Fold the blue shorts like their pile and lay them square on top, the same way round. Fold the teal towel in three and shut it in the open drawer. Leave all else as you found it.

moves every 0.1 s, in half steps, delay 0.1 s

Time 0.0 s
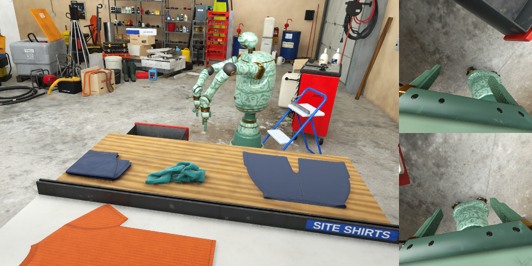C523 R495712859500600499489501599110e521628921 L513705764500600500489500599110e551590751

hold
E509498
E533494
E566488
E599482
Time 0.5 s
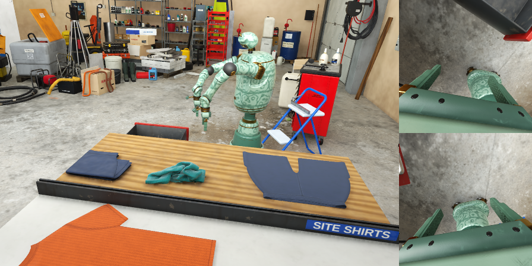C523 R495712859500600499489501599110e521628921 L513705764500600500489500599110e551590751

E624477
E635475
E632476
E613479
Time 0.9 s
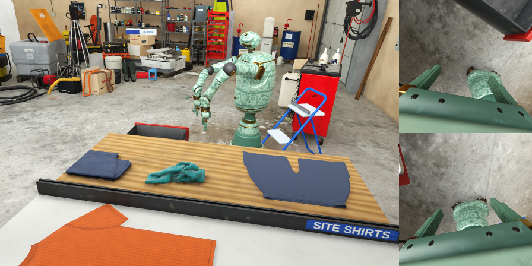C523 R495712859500600499489501599110e521628921 L513705764500600500489500599110e551590751

E580485
hold
hold
hold
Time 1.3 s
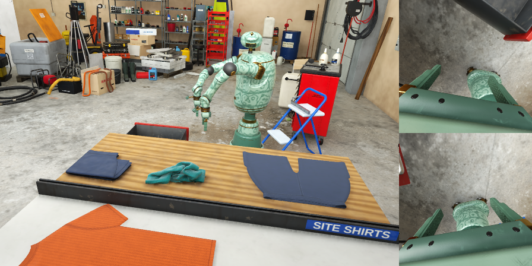C523 R495712859500600499489501599110e521628921 L513705764500600500489500599110e551590751

hold
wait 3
L502498500
L503494491498498500500
R502498500 L506484477496496499500
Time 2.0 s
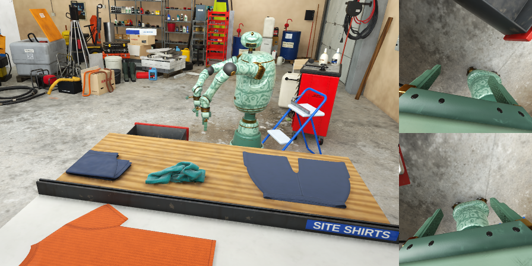C523 R495712859500600499489501599110e521628921 L513705764500600500488500599110e551590751

L514472457492494499500
L521462442489492498500e531474477
L530454431487488496500e545472467
L538446421485484496500e555470463
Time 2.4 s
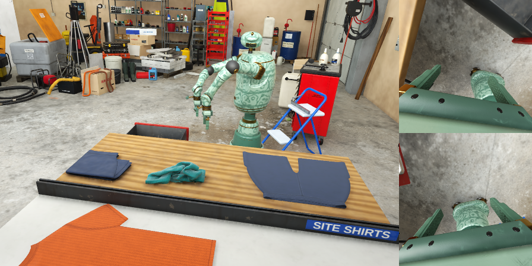C523 R495712859500600499489501599110e521628921 L517699754502600494483506598110e555586748

L549442415485482496500e567466461
L562442415485482494500e573468462
L571444422487480494500e583476461
L577450433487480494500e591488459
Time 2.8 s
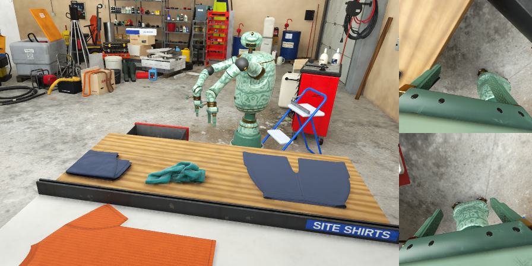C523 R496712859500600499489501599110e521628921 L528687737506599484471517594110e569579739

L579458447491480493500e595500461
L575470462493482497500e596514465
L564482482498486498500e594532467
L549496502502490502500e588552470
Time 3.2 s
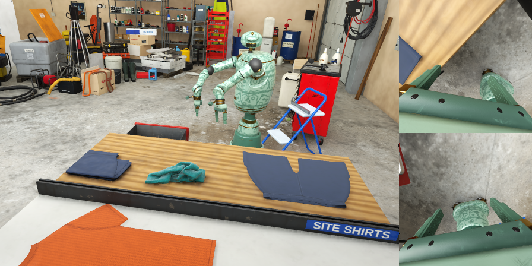C523 R496712859500600499489501599110e521628921 L541680728510598481461522589110e590579731

L530506522507496505500e573564476
L510512539509504509500e558574483
L490512554512510510500e543584487
L474510565510514513500e523594490
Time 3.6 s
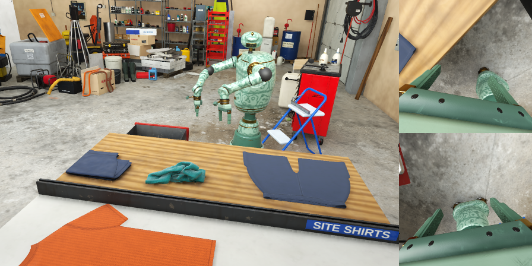C523 R496712859500600499489501599110e521628921 L548681732507599485457516589110e606591725

L461506571508516515500e510596500
L451500577509518517500e494586503
L443490578507520517500e479576507
L443482576505522517500e469566511
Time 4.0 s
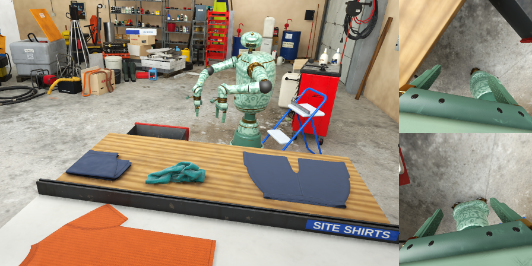C523 R495712859500600499489501599110e521628921 L538682749493600493469505595110e609611725

L444480572503522518500e463556512
L449476563501518518500
L458476553500516514500
L467476546500514512500
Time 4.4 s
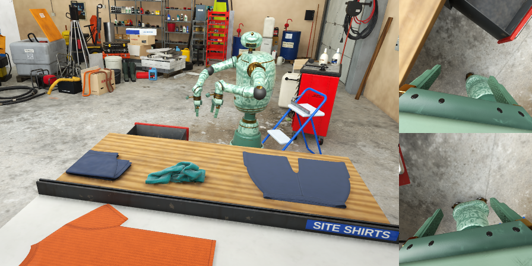C523 R496712859500600499489501599110e521628921 L527677763480598496483500598110e601623727

L475482532500510510500e477514508
L485488519499506506500
L493494509
hold
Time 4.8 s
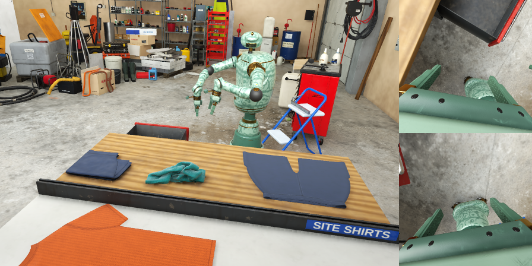C523 R496712859500600499489501599110e521628921 L522674769475597497490500599110e596627729

hold
hold
hold
L502498500
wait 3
R502500500
R505500495496504499500
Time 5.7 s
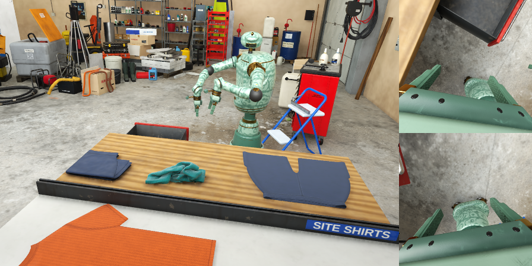C523 R496712859500600499489501599110e521628921 L522674769475597497489500599110e596627729

R512500486489508494500
R519498479484514490500e502504510
R528496469478522487500e502504514
R532490459471528482500e503508520
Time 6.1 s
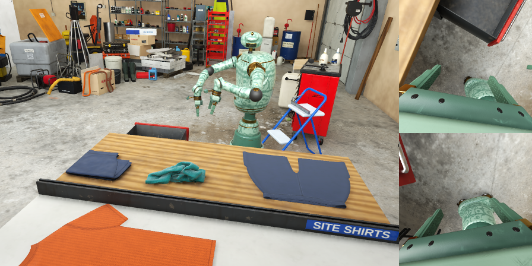C523 R498712856504599491497509600110e521629922 L522674769475597497489500599110e596627729

R537484450466534475500e506514523
R534474444461542472500e507516529
R532462436456550466500e509518533
R526448435453556461500e510520539
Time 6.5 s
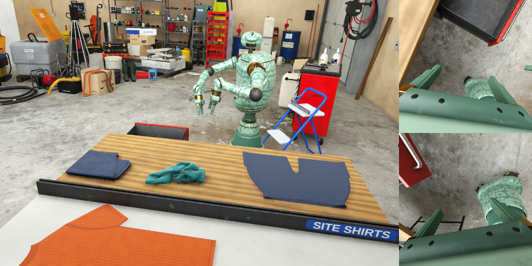C523 R506708845516592463528532591110e522631927 L522674769475597497489500599110e596627729

R516432437450562453500e512522541
R501416441449570445500e517522546
R482404450446576440500e520522548
R462394465445580434500e522522551
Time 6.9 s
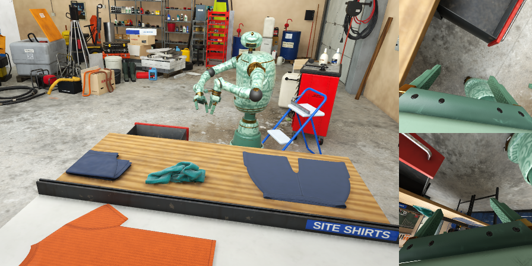C523 R507693832517565426576539552110e525635935 L522674769475597497489500599110e596627729

R439386485443584424500e527524554
R419386511443586418500e529522556
R403396540440586414500e531522558
R391410568439588408500e535520557
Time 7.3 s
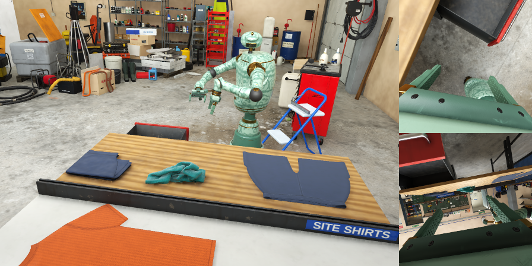C523 R494670831489527404599494487110e529639946 L522674769475597497489500599110e596627729

R387430595439586406500e539520557
R387448621434588405500e542516558
R401478641436584405500
R420496650435582407500
